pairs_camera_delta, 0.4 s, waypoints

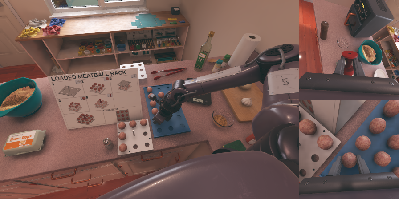R 44 110 744, -24 44 86, 57 -65 50, 38. L -633 116 344, -63 9 77, 16 -96 25, 21. Base. Head -23 53. Camera 692, 0 -60 -80

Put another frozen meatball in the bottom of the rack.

R: position x=-20 y=-20 z=-60 rotation rx=+0.3 ry=+0.2 rz=+0.7 grip=-4 | L: position x=+0 y=+0 z=+0 grip=-11 | base forward=+0 left=+0 turn_left=+0.1
